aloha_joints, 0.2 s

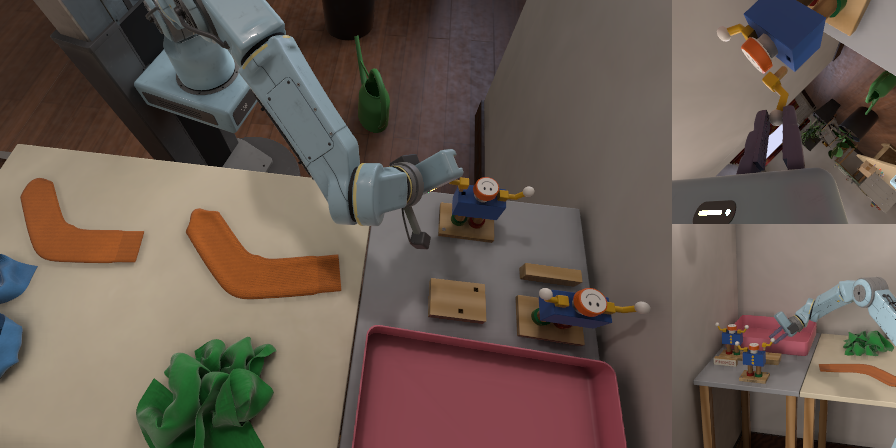R joints 33 55 5 68 39 81 153, 713 -189 172, 50 71 -50, -58 -16 -80, 16. Torso joints 461. Camera 713 -565 701, -22 38 -90, 91 40 -5
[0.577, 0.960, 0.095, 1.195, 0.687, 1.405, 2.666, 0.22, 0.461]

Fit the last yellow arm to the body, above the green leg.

[0.580, 0.976, 0.102, 1.179, 0.685, 1.429, 2.672, 0.00, 0.461]
